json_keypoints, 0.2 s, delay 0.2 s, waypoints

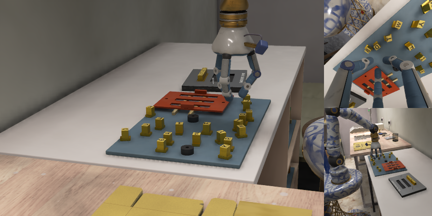R 383 108 78, 0 -1 -100, 93 36 0, 25, tips 0 -20 146, 19 11 147, -18 10 146. Base. Camera 165 1185 395, 32 -90 -31, -94 -33 -3
{"arm": {"points": [383.0, 108.1, 197.5, 361.9, 99.2, 77.5, 404.3, 115.8, 77.5], "thumb": [0.0, -20.5, 146.1], "index": [18.5, 10.5, 146.9], "middle": [-17.8, 10.2, 146.4]}, "base": [0.0, 0.0, 0.000]}

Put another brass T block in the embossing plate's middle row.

{"arm": {"points": [358.5, 165.7, 177.5, 338.2, 155.3, 57.5, 378.3, 176.5, 57.5], "index": [18.4, 10.6, 147.0], "middle": [-17.9, 10.2, 145.8]}, "base": [0.0, 0.1, 0.000]}
